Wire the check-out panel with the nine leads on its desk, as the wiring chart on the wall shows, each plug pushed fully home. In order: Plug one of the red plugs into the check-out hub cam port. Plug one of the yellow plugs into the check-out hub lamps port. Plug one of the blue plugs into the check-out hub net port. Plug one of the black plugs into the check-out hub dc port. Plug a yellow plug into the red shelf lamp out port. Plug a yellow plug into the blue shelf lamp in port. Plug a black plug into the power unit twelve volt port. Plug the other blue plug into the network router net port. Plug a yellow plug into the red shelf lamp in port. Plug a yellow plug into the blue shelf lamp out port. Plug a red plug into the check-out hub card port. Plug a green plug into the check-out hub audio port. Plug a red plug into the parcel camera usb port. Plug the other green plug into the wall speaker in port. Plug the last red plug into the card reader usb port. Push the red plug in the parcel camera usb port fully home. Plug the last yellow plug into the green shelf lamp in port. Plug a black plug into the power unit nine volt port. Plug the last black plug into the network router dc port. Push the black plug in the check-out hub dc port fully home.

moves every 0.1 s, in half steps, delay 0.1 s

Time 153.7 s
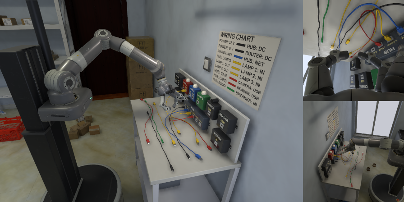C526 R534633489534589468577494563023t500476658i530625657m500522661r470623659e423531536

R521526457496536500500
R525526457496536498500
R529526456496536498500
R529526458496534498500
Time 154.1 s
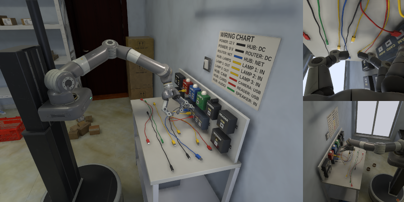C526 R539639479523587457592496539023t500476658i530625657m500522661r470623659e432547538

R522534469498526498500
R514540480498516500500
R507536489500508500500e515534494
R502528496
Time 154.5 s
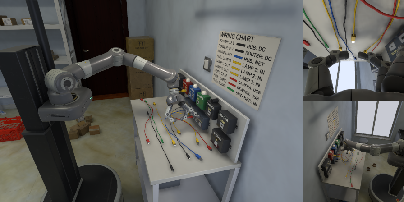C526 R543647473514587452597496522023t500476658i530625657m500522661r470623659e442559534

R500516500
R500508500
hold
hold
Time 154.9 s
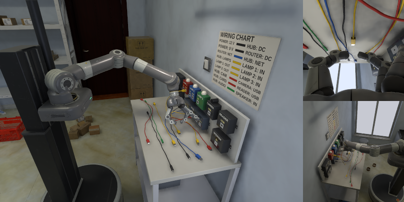C526 R543650472514587452597496522023t500476658i530625657m500522661r470623659e443562534

hold
R500514502
R500530504
R500544504498502500500
R502550504
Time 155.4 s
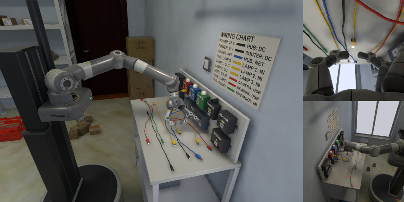C526 R543653473514587452597496522023t500476658i530625657m500522661r470623659e443564534

R502546502
R500536502
R498528500e498522502
R500520500
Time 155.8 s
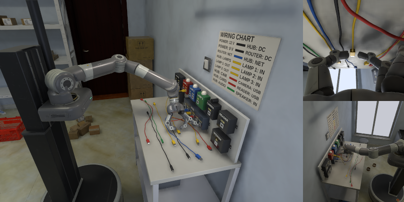C526 R543663473514586451598496521023t500476658i530625657m500522661r470623659e445570533

R500514500
R500512500
R500512502i500498502
Ri500497503
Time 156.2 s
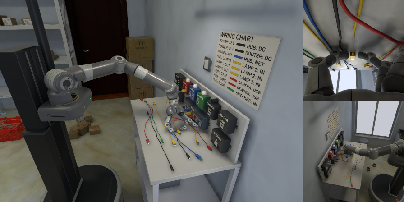C526 R543665473515586452598495521022t500476657i530627655m500522661r470623659e444572534

hold
hold
Rt500504501i500498502m500494500r500502498
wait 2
Rt500504500m500494499
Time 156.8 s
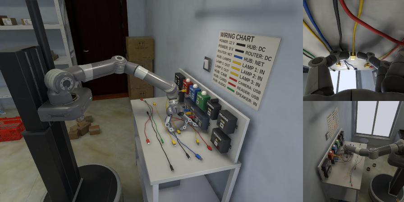C526 R543665473515586452598495521017t500478657i530627655m500518661r470622659e444572534

Ri500498502m500494500
Rm500495500
Rm500496498
Rt500508497i500494505m500487492r500499500
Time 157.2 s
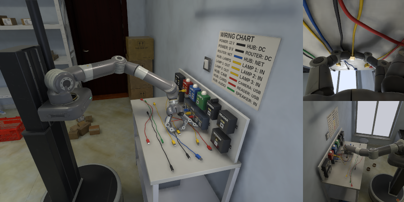C526 R543665473515586452598495521009t500480657i530627655m500512661r470622660e444572534

Rt500514493i500491508m500479486r500496504
Rt500516492m500476484r500493506
R500506500i500493506r500493505
R498498500i500493506r500493505
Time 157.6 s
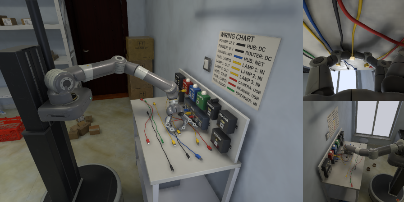C526 R543665473515586452598494521008t500480657i530626656m500512661r470617664e444572534

R498486498t500516491i500493506m500475483r500493505
R498474498t500516491i500493506m500474483r500493505
R500462498i500492506
R500452500t500513492i500492506m500478486r500498501
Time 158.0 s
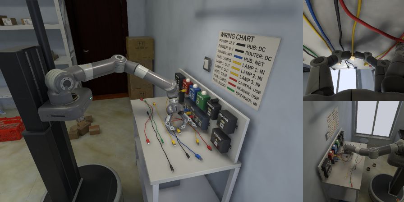C526 R543662473515586452598495521008t500481658i530619662m500512661r470609670e444570534

R500452500t500510495i500492506m500484490r500499500
R500462500t500508496i500492505m500486492
R500478500500502500500i500492505r500504498
Ri500492505
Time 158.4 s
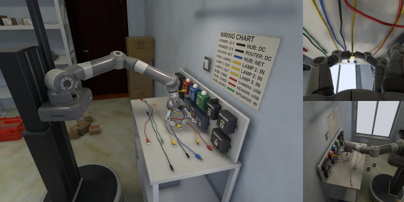C526 R543652473514586452598496521008t500481659i530610669m500512662r470601674e443563534

Ri500492505m500487492
hold
hold
Ri500511493r500506496
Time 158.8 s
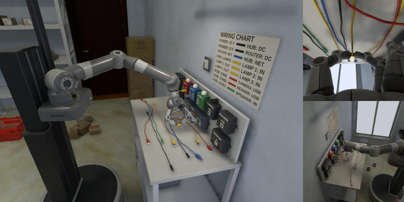C526 R543651473514586452598496520008t500481659i530601674m500512662r470604673e443563534

Ri500514491
Ri500514491
Ri500513490r500505496
Ri500512490r500505496
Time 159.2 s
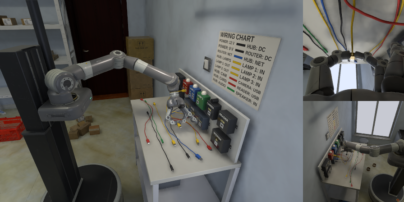C526 R543652473514586452598496520008t500481659i530612667m500512662r470608671e443563534

Ri500511491r500506496
Rr500506496
hold
hold
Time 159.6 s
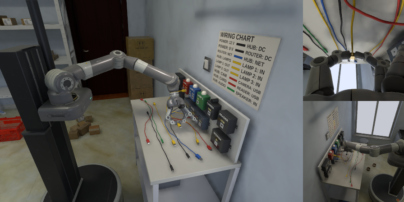C526 R543652473514586452598496520008t500481659i530626656m500512662r470611669e443563534

Rr500505496
Rr500505496
Rr500505496
Rr500505496
Rr500505496
Rr500505496
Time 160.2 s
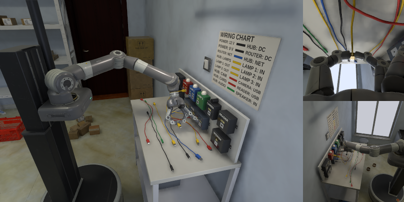C526 R543652473514586452598496520008t500481659i530626655m500512662r470616664e443563534

Rr500505496
hold
hold
R498496504500494500500e493502507
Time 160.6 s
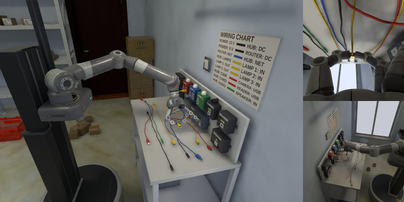C526 R543652473514586452598496520008t500481659i530626655m500512662r470621660e443563534

R499492510500488500500
R496486517498482502500
R497482523498476502500
R493478527498470502500
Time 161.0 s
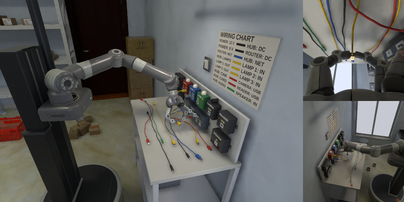C526 R543649476518586453595497531008t500481659i530626656m500512662r470621660e440561536

R492474533498466502500
R492474533498466502500
R492474531498466502500
R492474533498464502500
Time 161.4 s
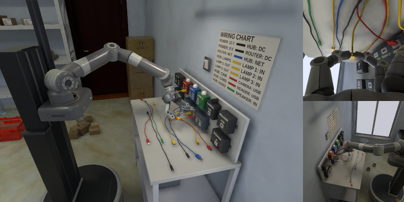C526 R542644483528586458584499554008t500481659i530626656m500512662r470621660e434551538

R492474533498464502500e470450500
R492474533496466500500
R492474531496466500500
R492474531498464502500
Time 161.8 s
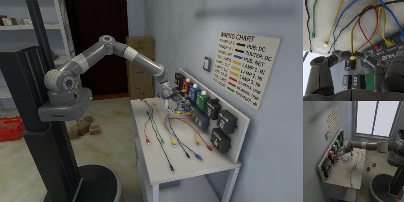C526 R540638491538586465566501575008t500481659i530626656m500512662r470621660e427540538

R491474529498464502500
R492474531498466502500
R492474533498466502500
R494474531498466502500
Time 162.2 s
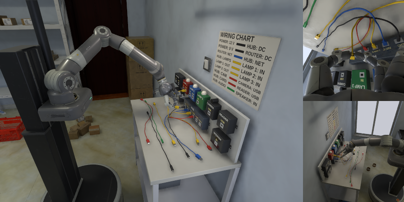C526 R538632498545586475543503590008t500481659i530626656m500512662r470621660e423527533

R496474531498464500500e490448465
R498474532498464500500e493452463
R502474536498464502500e501456458
R513474537498464502500e509462455
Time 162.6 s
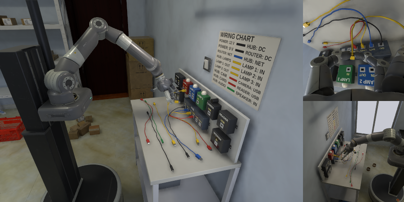C526 R538627506550586487517505598008t500481659i530626656m500512662r470621660e421515525

R521474538498464500500e515468454
R523474538498466498500e519472455
R526480535498470500500e521480461
R538492528500478500500
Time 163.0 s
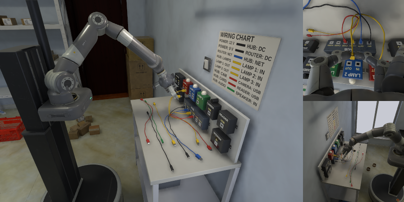C526 R542621514552586498490508599008t500481659i530626656m500512662r470621660e423508516

R545504521500488500500
R538510514
R525508507
R514504502
